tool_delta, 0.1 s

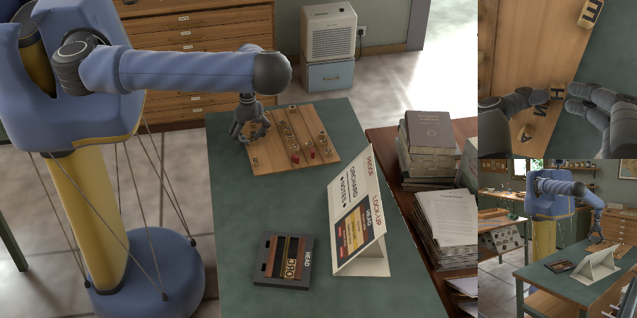R -47 1260 1609, 0 100 0, -91 0 -41, 26, tips 0 -25 159, 15 24 160, -15 23 160. Camera 1289, -5 64 77, 100 7 0

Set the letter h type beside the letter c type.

R500500500500500500494t500505500i500495500m500495500
